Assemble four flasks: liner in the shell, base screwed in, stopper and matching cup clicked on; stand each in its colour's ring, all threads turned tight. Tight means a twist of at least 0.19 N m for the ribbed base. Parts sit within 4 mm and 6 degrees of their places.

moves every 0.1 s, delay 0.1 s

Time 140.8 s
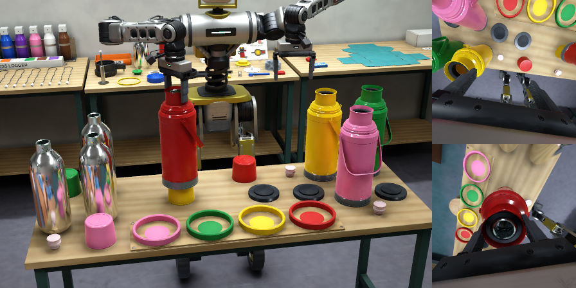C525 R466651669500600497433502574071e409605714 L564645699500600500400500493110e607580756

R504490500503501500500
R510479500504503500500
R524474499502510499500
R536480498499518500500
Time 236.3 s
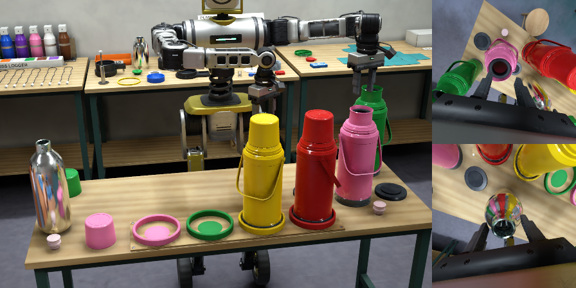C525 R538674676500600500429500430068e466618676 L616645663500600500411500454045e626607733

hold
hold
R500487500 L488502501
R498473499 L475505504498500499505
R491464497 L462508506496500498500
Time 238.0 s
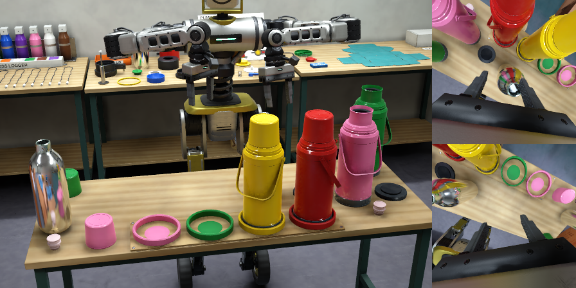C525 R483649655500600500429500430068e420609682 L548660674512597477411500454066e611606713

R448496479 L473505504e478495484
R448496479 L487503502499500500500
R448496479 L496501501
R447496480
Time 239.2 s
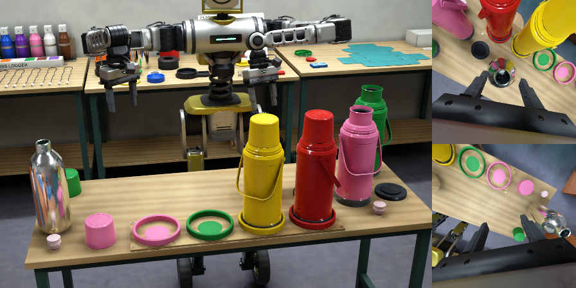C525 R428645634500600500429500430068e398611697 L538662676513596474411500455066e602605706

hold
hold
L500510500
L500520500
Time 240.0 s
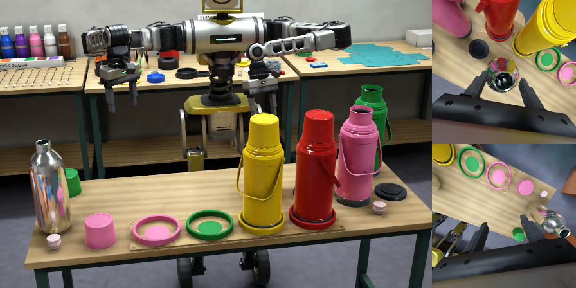C525 R428645634500600500429500430068e398610697 L539672676513596474411500454066e601609705

L500504500500500500460
L500503500500500500460
L500502500500500500490
L501502500500500500490
L501502500500500500490
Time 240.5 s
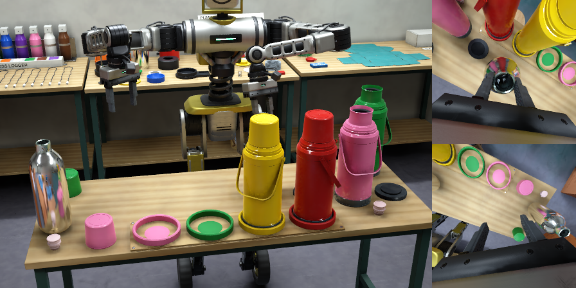C525 R428645634500600500429500430068e398610697 L539673676513596474411500455042e601611704

hold
hold
R500500500
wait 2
L502490501
L505476502
L513461503499499500500
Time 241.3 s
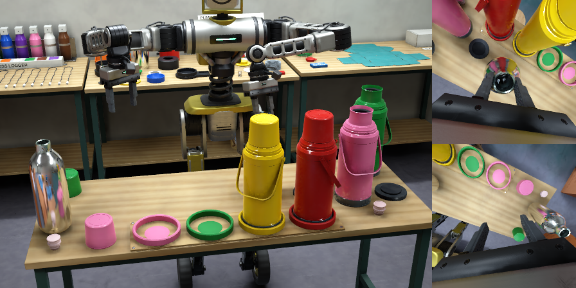C525 R428645634500600500429500430068e398611697 L539671676514596475411501454042e602610705

L521454507499498500500
L528453510499498500500
L533456511499497500500
L537460512499496500500
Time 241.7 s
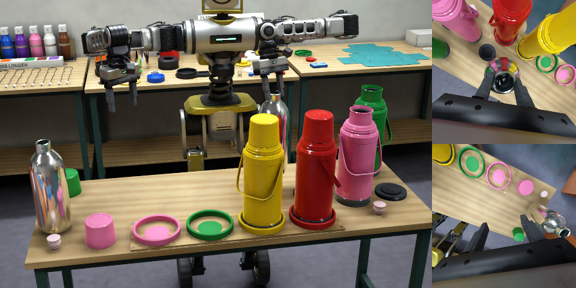C525 R428645634500600500429500430068e398611697 L549652679514596475412500452042e609602712

L538462512499496500500
L539463512499496500500
L539464512499495500500e520493535
L540465513500495500500e518493536
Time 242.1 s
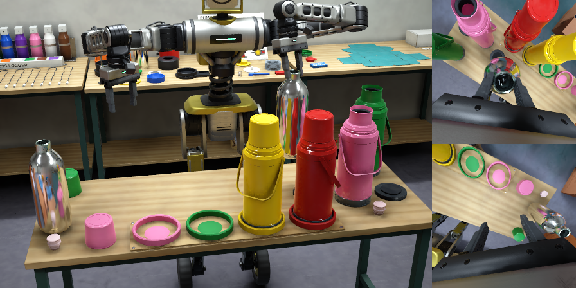C525 R428645634500600500429500430068e398611697 L565636685515596475415500447042e620599726

L540465513500495499500e515491536
L541464513499495499500e512493534
L540464513499495500500e510494534
L540465513499495500500e507492533
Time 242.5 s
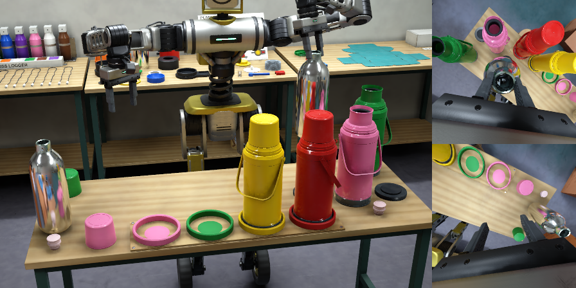C525 R428645634500600500429500430068e398610697 L583621690517596477419500441042e626596741

L540465512499495500500e504490531
L540465512499495500500e502490529
L541465511499495500500e499486528
L542466507499495500500e496483527
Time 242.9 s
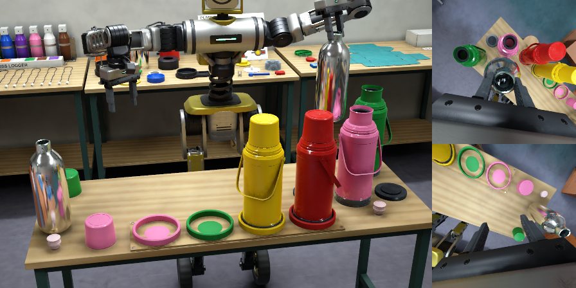C525 R428645634500600500429500430068e398611697 L600607695519596478424500436042e628592755

L544469503499495500500e494483521
L547476494499495499500e494487509
L549484486500495499500
L551492481500495499500
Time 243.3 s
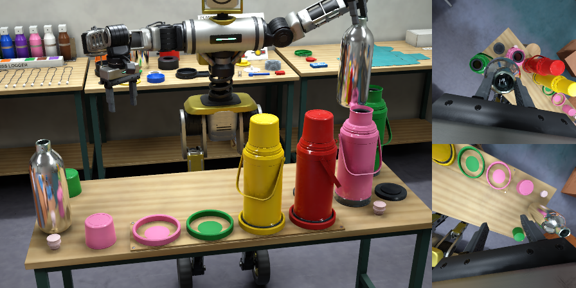C525 R428645634500600500429500430068e398611697 L620596695520596479428500430042e627586763

L550500480500495500500
L548510479499495499500
L544520478499495499500
L538531480500496499500
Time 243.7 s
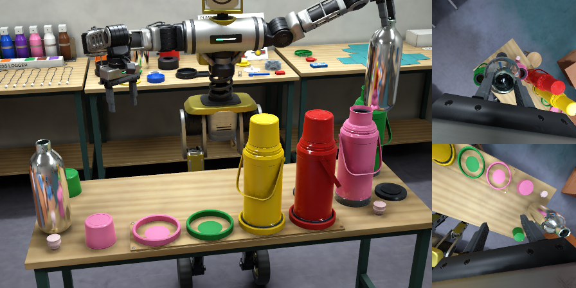C525 R428645634500600500429500430068e398611697 L641598687522596480433500425042e626585758

L530539482500496500500
L520545484500495500500
L511550485500495500500
L504552488501495500500
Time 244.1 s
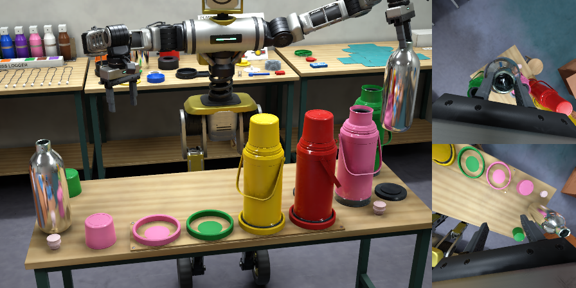C525 R428645634500600500429500430068e398611697 L653616680523595481439499421042e628592755

L501552490501495500500
L500552492501496500500
L500552493500497500500e505520500
L500552495501497500500e505523498
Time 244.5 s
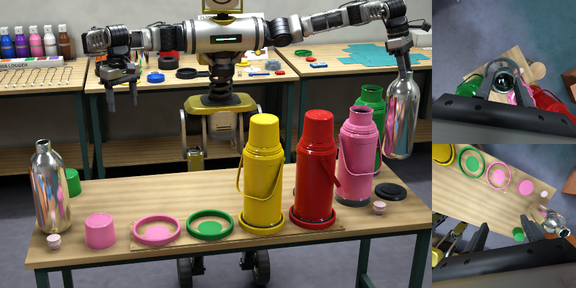C525 R428645634500600500429500430068e398611697 L654639676525595483444500417042e631600755

L499550497501497501500e503516498
L499541498
L499530499
L499519500
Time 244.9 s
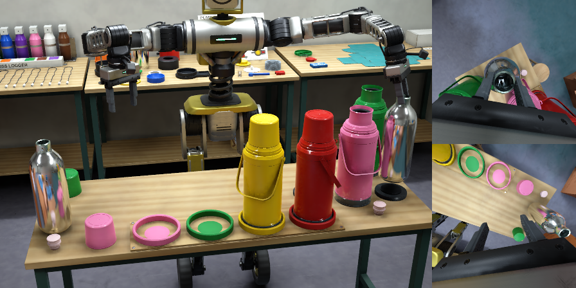C525 R428645634500600500429500430068e398611697 L654659674524596484447500415042e633607755

L499511501
L500504500
hold
L499498500
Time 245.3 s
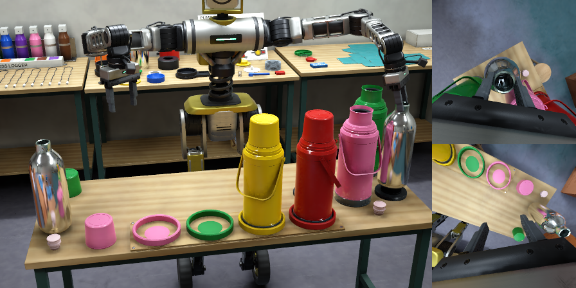C525 R428645634500600500429500430068e398611697 L654664674524596485447500415042e633609754

hold
hold
L499500500
L499503500
L499506500
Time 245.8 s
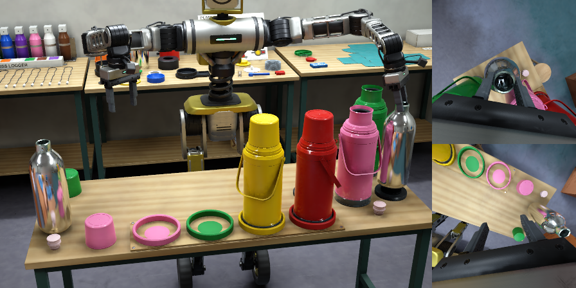C525 R428645634500600500429500430068e398611697 L653664674524596484447500415042e633609754

L500507500e501507499
L500505500e501507499
L500504501500499500526e500501500
Le500500500
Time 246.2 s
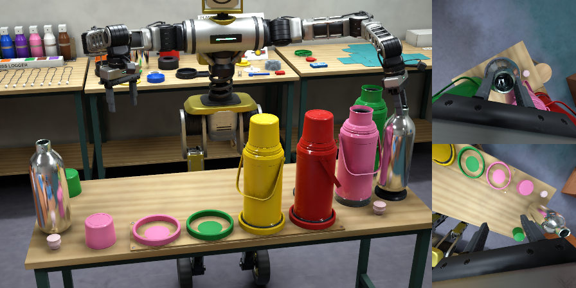C525 R428645634500600500429500430068e398610697 L653667674525596485447500415042e633611754

L499501500500500500500
hold
hold
hold
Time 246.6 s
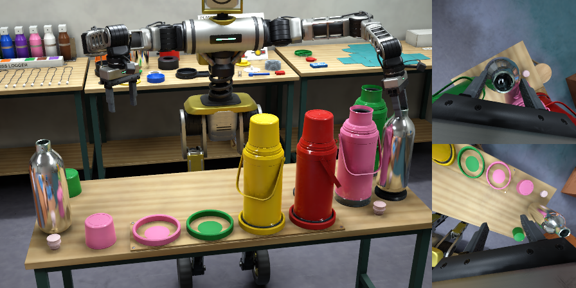C525 R428645634500600500429500430068e398611697 L653668674525596484447500415068e633611754

L500490501
L499480500500499500503
L493474499502496503500
L484475498504491507509
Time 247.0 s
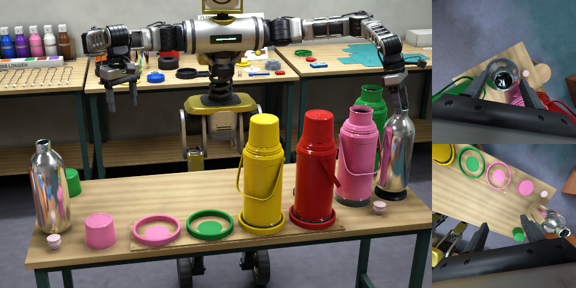C525 R428645634500600500429500430068e398611697 L653664674525596484447500415069e633610754

L473480495506486512500
L463487494507481516507
L456494492507479518500e491489476
L452497491505479519507
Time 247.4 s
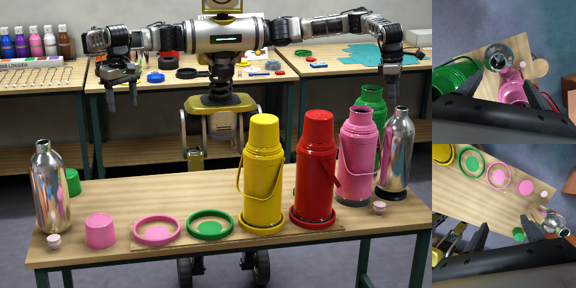C525 R428645634500600500429500430068e398611697 L642655672511599495465499406085e631606746

L452499490503479520500
L455499491502479520504
L464499493501482517500
L476499495500487513500
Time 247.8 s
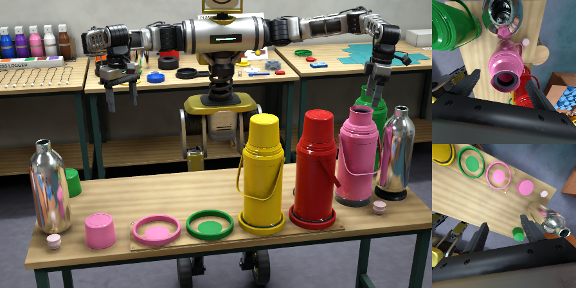C525 R428645634500600500429500430068e398610697 L622654668483598500496500400096e628604740

L488499497500493508500
L496500499500497503500
hold
hold
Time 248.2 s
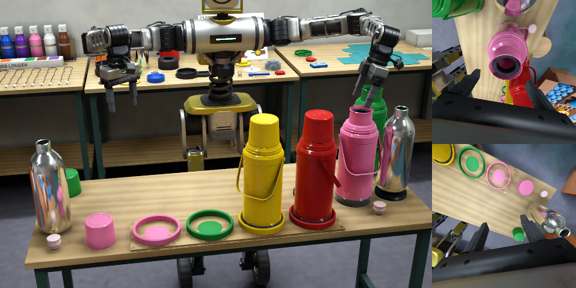C525 R428645634500600500429500430068e398610697 L616654667470595498509500400096e629606740

L501512500499501500500
L502525500
L502530500
L501527500e500504498
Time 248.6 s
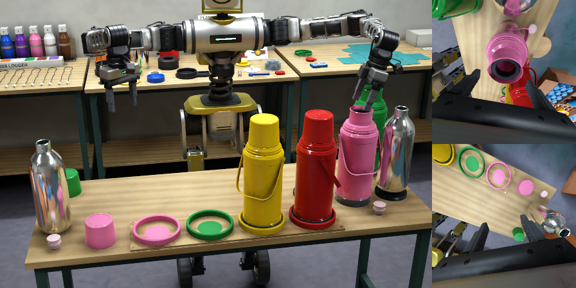C525 R428645634500600500429500430068e398610697 L616659667470595497509500400096e629608741

L500520500e500502499
L499511499500500499460
L500506500500500499460
L500503500500500500460
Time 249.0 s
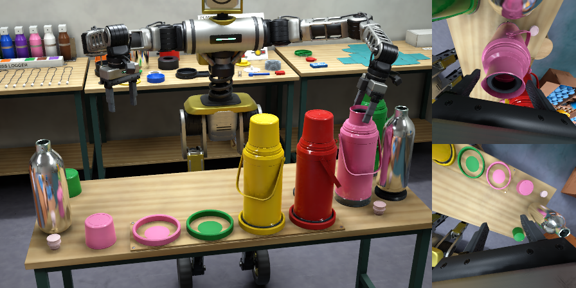C525 R428645634500600500429500430068e398610697 L616668667471596497508500400094e629609740

L500502500500500500490
L500502500500500500490
L500502501500500500490
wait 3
L500501500500500500525
hold
L500500500
hold
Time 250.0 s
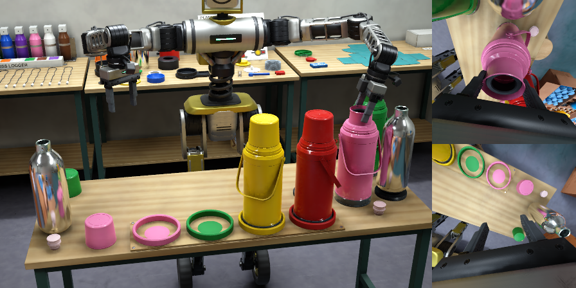C525 R428645634500600500429500430068e398610697 L616668667471596497509500400072e629609740

hold
hold
hold
hold
L500500500499500505500
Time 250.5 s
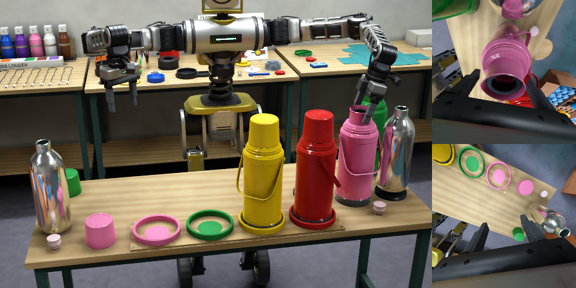C525 R428645634500600500429500430068e398610697 L616668667471596497508500400097e629609740

L499500500499500511500
L499501500499500515500
L498500500499500516500
L498500500499500515500
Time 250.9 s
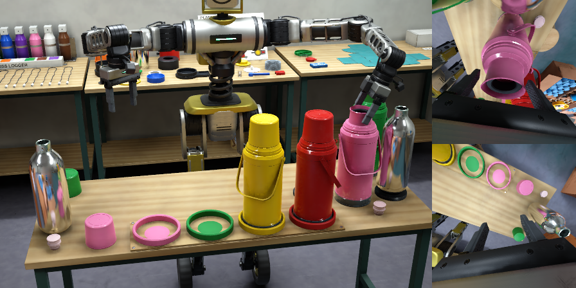C525 R428645634500600500429500430068e398610697 L615668667456590496509500400097e629611740

L498500500499500512500
L499500500499500507500
hold
hold
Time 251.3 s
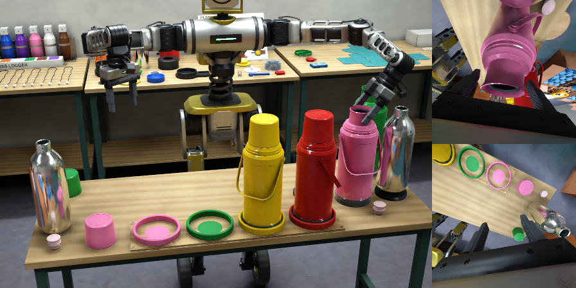C525 R428645634500600500429500430068e398610697 L615668667443582495509500400097e629614739

L500500500500500500460
L500500500500500500460
L500500500500500500460
L500500500500500500490
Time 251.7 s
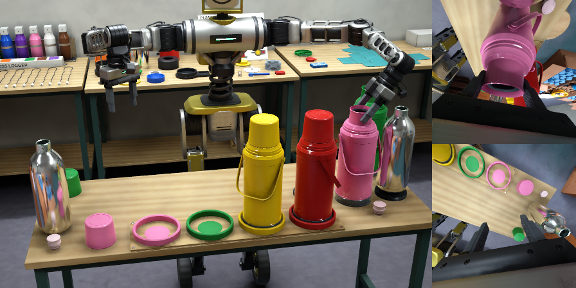C525 R428645634500600500429500430068e398610697 L615668667443582495509500400072e629614739

L500500500500500500490
L500500500500500500490
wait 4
L500488501500499500500
L500475500500496500500
L500459499500487500500
L500450498500477500500
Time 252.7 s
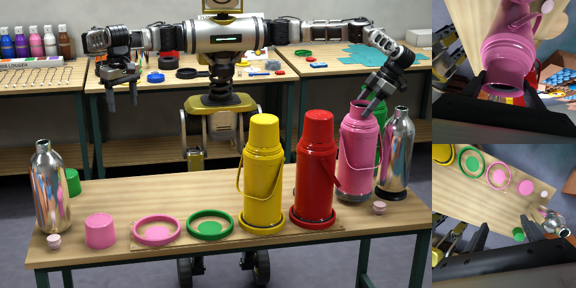C525 R428645634500600500429500430068e398610697 L615662667444582493513500401072e630613740

L501445498499467500500
L501445498499460501500
L501445498499456501500e505494531
L502445497500454501500e502493523
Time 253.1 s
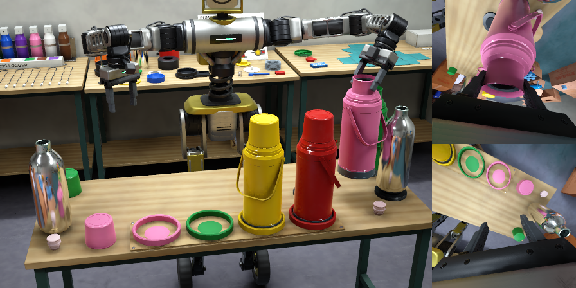C525 R428645634500600500429500430068e398610697 L615639666455582466560500420072e633609753

L504445498500454501500e500491514
L506446499499454501500e498487505
L508446500499455501500e495479497
L509447501500455501500e491470490
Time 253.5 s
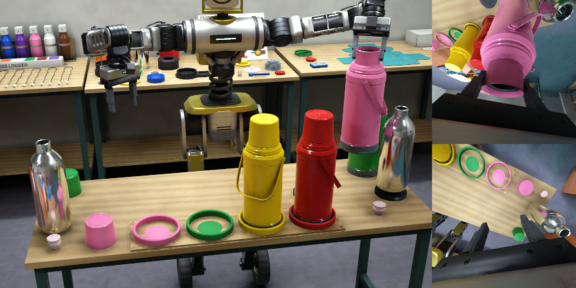C525 R428645634500600500429500430068e398610697 L618616665487582445597499475072e633605759

L513447502500454500500
L517448503499454500500
L522452505499454500500
L527458507499454500500
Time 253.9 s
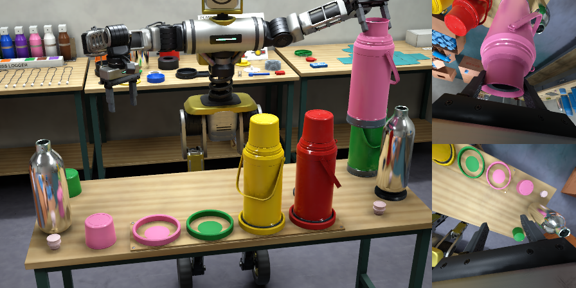C525 R428645634500600500429500430068e398611697 L624593666524582448591500541072e628591754

L534470509499455500500
L541482510499455500500
L547495512500458500500e485486483
L548503512500462500500e488491484
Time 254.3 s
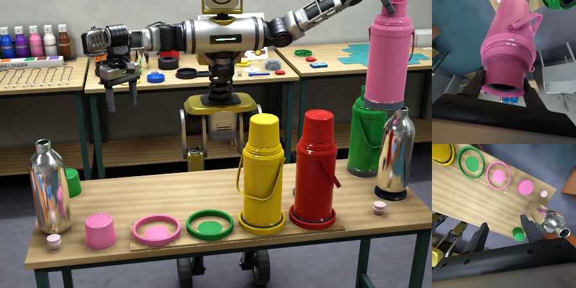C525 R428645634500600500429500430068e398611697 L639582670551582473546500589072e619579745

L539505510500472500500
L526505507500483500500
L513504504500492500500
hold
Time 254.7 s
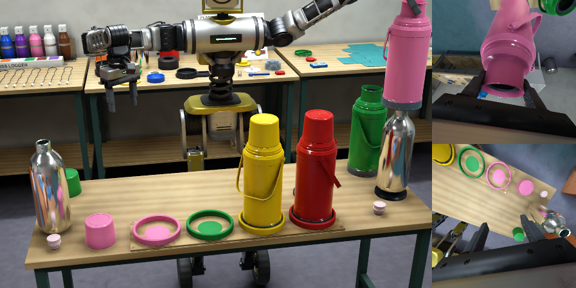C525 R428645634500600500429500430068e398610697 L654584674557582493511501599072e615577739

hold
hold
L500506499501501500500
L499515499
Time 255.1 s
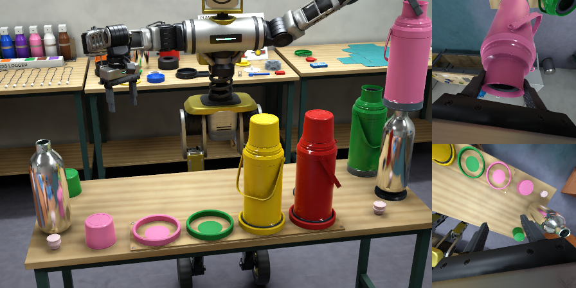C525 R428645634500600500429500430068e398610697 L654584674557582494510501599072e615577739

L500528499501500500500
L500539499
L500548500
L499553501
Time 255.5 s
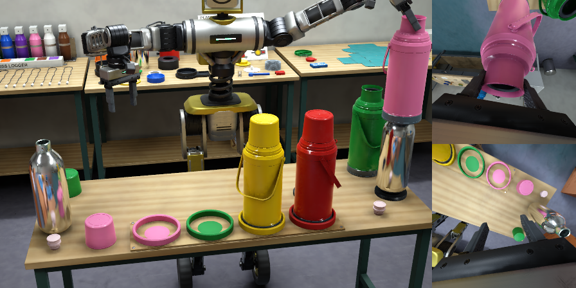C525 R428645634500600500429500430068e398610697 L654598674557582494511500599072e620582742

L499555501
L500555500
L500555500e509518508
L499554500
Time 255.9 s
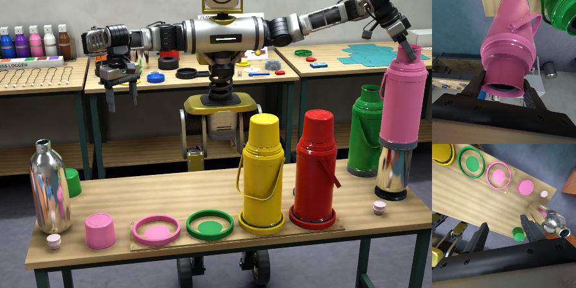C525 R428645634500600500429500430068e398610697 L654622674557582494511500599072e627594747

L499554501
L500554501501500500500
L500553500
L499549500
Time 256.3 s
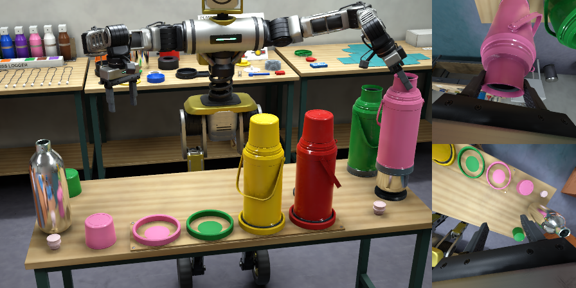C525 R428645634500600500429500430068e398611697 L654646674557582494511499599072e630601749

L499542501
L500533501500499500500
L500522501500495500500
L499514501500491500500
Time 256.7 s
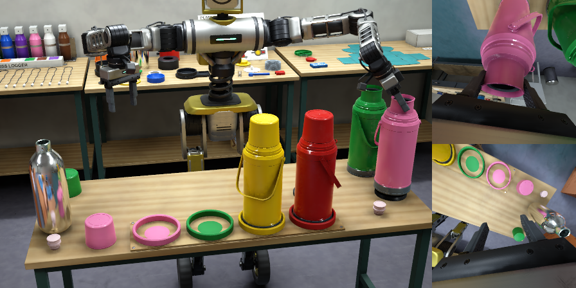C525 R428645634500600500429500430068e398611697 L655663674557582495509499600072e631607748

L499508502500484500500
L499505504500477500500
L499504504500474500500
L499505504501475500500
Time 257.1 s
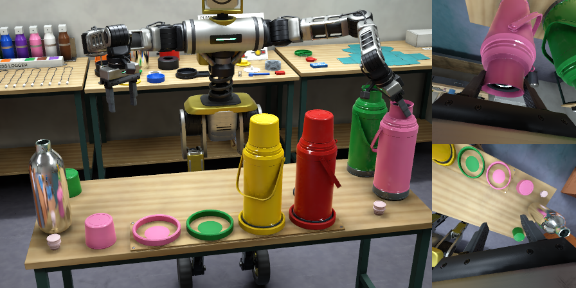C525 R428645634500600500429500430068e398611697 L654667675556582510482500598072e629607741

L499504503501481500500
L498504502501487500500
L499504501500493500500
L500504500500498500500
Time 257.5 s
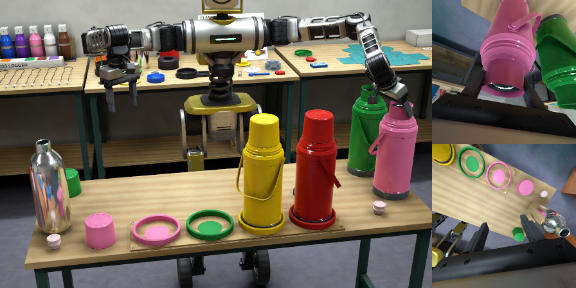C525 R428645634500600500429500430068e398611697 L654667676552582525457499590072e626607733

L500504500
hold
L500500499500500500500
hold
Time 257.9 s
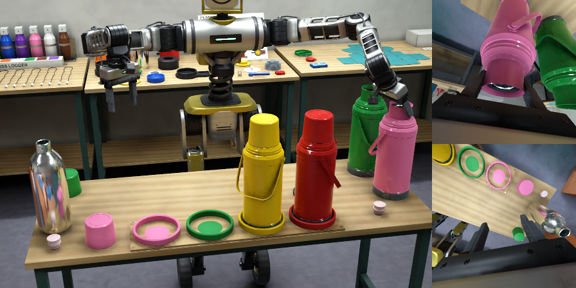C525 R428645634500600500429500430068e398611697 L654667676552581526456499590072e626608733

hold
L500500500
L500499500500500500500
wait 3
L499499500500500500525
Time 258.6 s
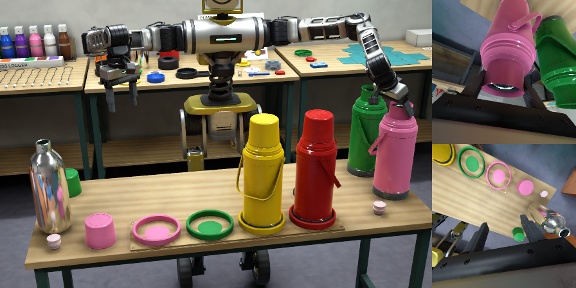C525 R428645634500600500429500430068e398611697 L654667676552581526456499590072e626607733

L500500500
L500500500
hold
hold
L499501501498496503500
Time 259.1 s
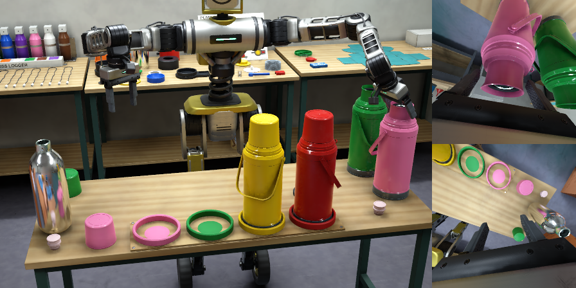C525 R428645634500600500429500430068e398611697 L654667676552582526456499590097e626607733

L499501501495488506500
L499502502492478510500
L498502501489470513500
L497501500486466514500
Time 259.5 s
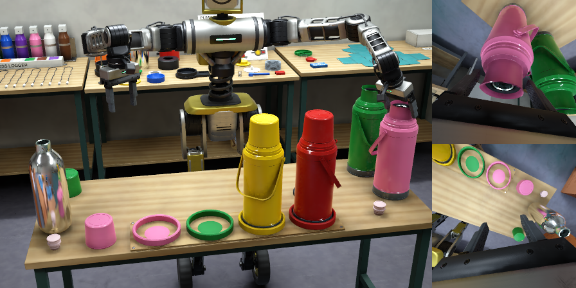C525 R428645634500600500429500430068e398611697 L653668677536589529437501577097e625608732

L497501499485466513500
L498501498483466510500
L498500498482466508500
L499500498483469505500
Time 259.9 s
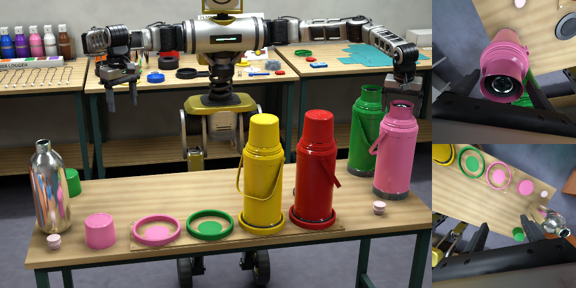C525 R428645634500600500429500430068e398611697 L652668676507598517407501536097e627610735

L499500498486475503460
L499500499491484502460
L500500499496493501460
L500500500499499500460
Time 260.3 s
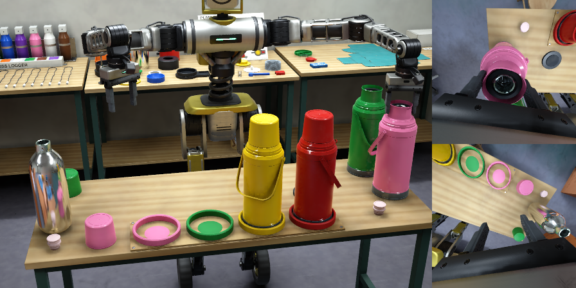C525 R428645634500600500429500430068e398611697 L652668676499600501400499505075e631612744

L500500499499500499490
L500500500500500499490
L501500500500500499490
hold
